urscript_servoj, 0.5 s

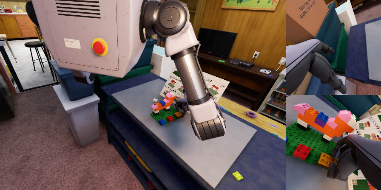R joints -22 31 110 48 -54 -34, 347 -343 52, 0 0 -100, 80 60 0, 8, tips 16 28 109, 22 59 110, 5 44 74, -11 40 66, -27 38 60. L joints 20 1 131 2 -114 1, 470 275 352, 0 0 -100, -100 0 0, 96, tips 15 12 123, 26 -105 124, 5 -106 125, -16 -106 122, -40 -102 103. Torso joints 700. Base. Camera -438 -264 642, 82 20 -53, 27 -96 5
servoj([-0.3761, 0.5385, 1.9203, 0.8459, -0.9352, -0.5939]) # right
rq_move(234) # right
set_thumb([0.016, 0.028, 0.109]) # right
set_index([0.022, 0.059, 0.110]) # right
set_middle([0.005, 0.044, 0.074]) # right
set_ring([-0.011, 0.040, 0.066]) # right
set_little([-0.027, 0.038, 0.060]) # right
servoj([0.3571, 0.0261, 2.2801, 0.0275, -1.9911, 0.0187]) # left
rq_move(0) # left
set_thumb([0.015, 0.012, 0.123]) # left
set_index([0.026, -0.105, 0.124]) # left
set_middle([0.005, -0.106, 0.125]) # left
set_ring([-0.016, -0.106, 0.122]) # left
set_little([-0.040, -0.102, 0.103]) # left
set_torso([0.700])
set_base([0.000, 0.000, 0.0000])

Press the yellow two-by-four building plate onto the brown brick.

servoj([-0.3708, 0.5284, 1.9037, 0.8471, -0.9316, -0.6099]) # right
rq_move(254) # right
set_thumb([0.016, 0.036, 0.109]) # right
set_index([0.022, 0.050, 0.110]) # right
